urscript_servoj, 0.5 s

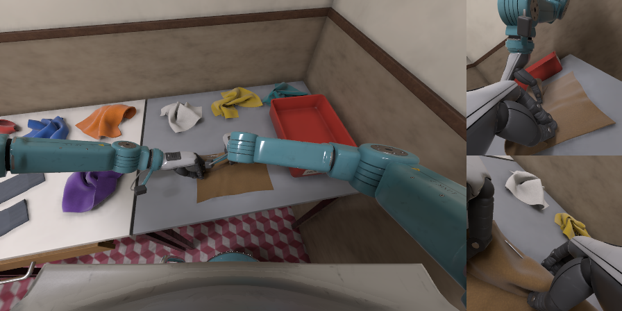R joints 62 15 -85 96 20 -77 75, 483 9 19, -1 0 -100, 99 16 -1, 28, tips 15 25 124, 21 68 126, 4 68 126. L joints 82 50 -120 102 0 13 73, 409 110 21, -5 -39 -92, -39 86 -34, 0, tips 14 -42 124, 22 -48 125, 4 -49 124. Torso joints 294. Base. Head 0 57. Camera 143 0 556, 54 0 -84, 0 -100 0
servoj([1.0773, 0.2656, -1.4871, 1.6748, 0.3469, -1.3483, 1.3091]) # right
rq_move(180) # right
set_thumb([0.015, 0.025, 0.124]) # right
set_index([0.021, 0.068, 0.126]) # right
set_middle([0.004, 0.068, 0.126]) # right
servoj([1.4375, 0.8730, -2.1015, 1.7744, -0.0047, 0.2335, 1.2669]) # left
rq_move(255) # left
set_thumb([0.014, -0.042, 0.124]) # left
set_index([0.022, -0.048, 0.125]) # left
set_middle([0.004, -0.049, 0.124]) # left
set_torso([0.294])
set_base([0.000, 0.000, 0.0000])
set_head([-0.0005, 0.9997])

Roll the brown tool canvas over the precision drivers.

servoj([1.0766, 0.2654, -1.4877, 1.6734, 0.3469, -1.3470, 1.3093]) # right
rq_move(188) # right
set_thumb([0.015, 0.026, 0.125]) # right
set_index([0.021, 0.067, 0.126]) # right
set_thumb([0.017, -0.055, 0.119]) # left
set_index([0.020, -0.039, 0.122]) # left
set_middle([0.004, -0.047, 0.123]) # left
